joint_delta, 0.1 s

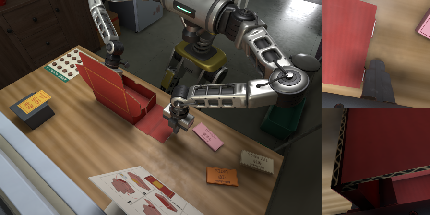R joints 87 43 -118 116 -140 55 -97, 459 -149 24, 50 10 -86, -19 98 0, 9. L joints 90 60 -113 116 79 -70 69, 374 253 37, 1 0 -100, -19 98 0, 0. Torso joints 384. Base. Camera 687 496 699, -42 -45 -79, -74 67 1

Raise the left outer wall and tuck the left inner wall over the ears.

R491502499501477499513491 L476477483481477530515500 T498 B500500500
